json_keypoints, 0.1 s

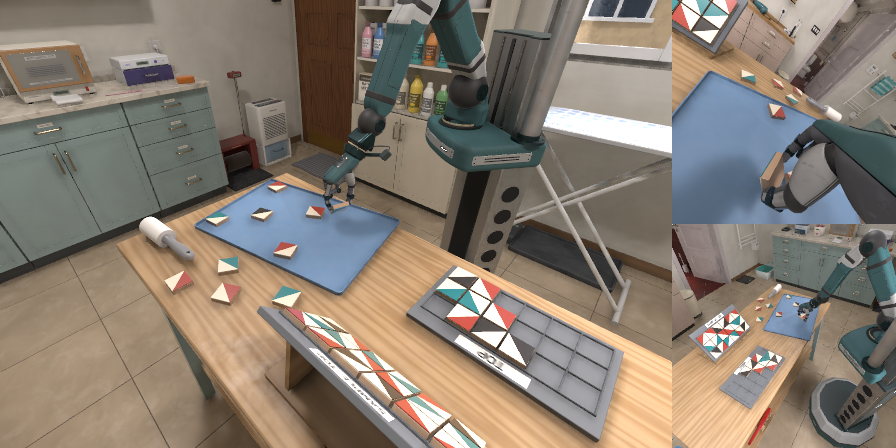R 495 208 68, -2 6 -100, 95 32 0, 27, tips 15 18 125, 15 75 126, 6 45 63. Base. Camera 615 986 554, -12 -81 -58, -99 15 -1
{"arm": {"points": [497.4, 200.9, 187.5, 472.3, 200.8, 67.8, 517.1, 215.8, 67.7], "thumb": [15.2, 17.6, 124.6], "index": [14.8, 75.1, 125.6], "middle": [6.3, 44.7, 63.0]}, "base": [0.0, 0.0, 0.000]}

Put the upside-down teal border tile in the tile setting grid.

{"arm": {"points": [499.0, 192.4, 186.9, 479.1, 207.7, 68.5, 511.2, 214.2, 68.4], "thumb": [15.3, 26.6, 123.1], "index": [15.9, 66.2, 124.1], "middle": [6.3, 44.5, 63.2]}, "base": [-0.1, 0.0, 0.000]}
